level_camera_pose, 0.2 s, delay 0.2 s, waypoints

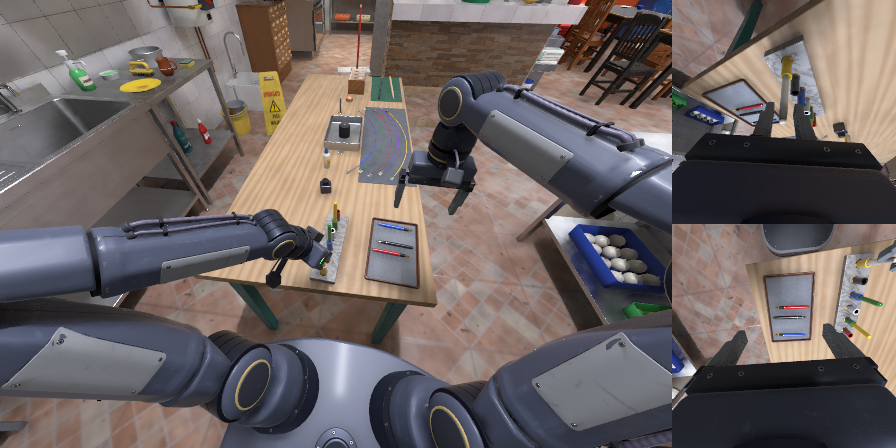R 199 364 353, 0 100 0, -98 0 18, 110. L -38 504 315, 33 87 38, -76 1 65, 27. Camera 638, 0 77 63, 100 0 0
R550591338500600500402500518110 L491626329533587538424501565027

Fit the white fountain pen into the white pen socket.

L490626329532587537424501565000
